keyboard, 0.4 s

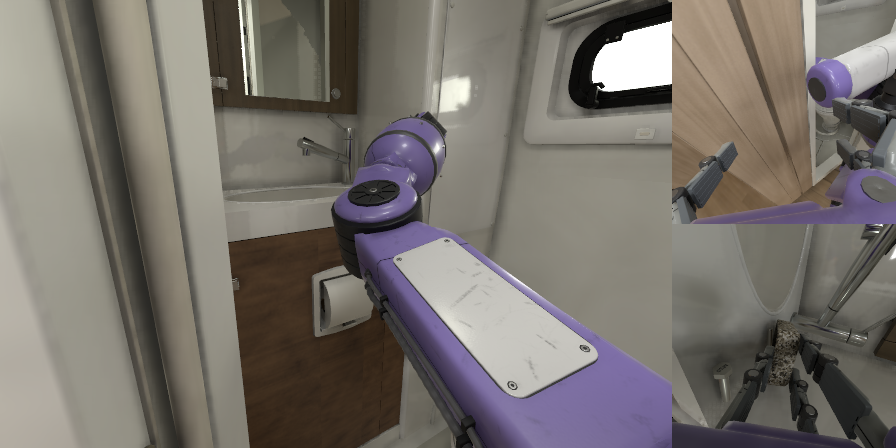R 121 71 824, -23 38 90, -9 -93 37, 28. L -260 -4 -90, 34 45 82, 92 0 -38, 128. Camera 128, 0 26 96, 100 0 0

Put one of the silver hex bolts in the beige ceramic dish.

R> d6 r5 s34 k5 l1 x28
